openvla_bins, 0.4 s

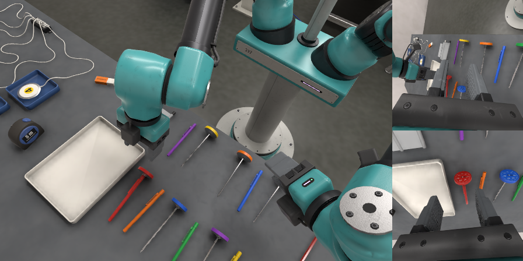R -118 32 560, -16 63 76, 83 50 -24, 57. L 153 71 453, -32 -43 84, 47 70 53, 32. Camera 624, 7 -53 -85

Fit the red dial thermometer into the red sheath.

done
